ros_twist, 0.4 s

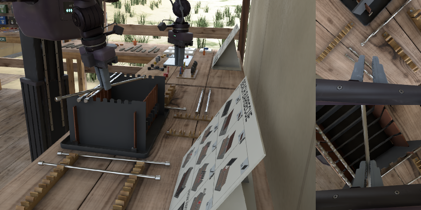R 366 -115 196, 3 23 -97, 99 -12 0, 7. L 383 278 202, 0 0 -100, -90 43 0, 14. Base. Camera 1006 -745 457, -54 77 -34, 81 58 2

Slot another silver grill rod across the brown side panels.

right_twist: {linear: {x: -0.132, y: 0.194, z: -0.008}, angular: {x: -0.01, y: 0.01, z: 0.99}}
right_gripper: {position: 0.000}
left_twist: {linear: {x: 0.000, y: 0.001, z: 0.000}, angular: {x: 0.00, y: 0.00, z: 0.00}}
left_gripper: {position: 0.014}
cmd_vel: {linear: {x: 0.000, y: 0.000}, angular: {z: 0.000}}
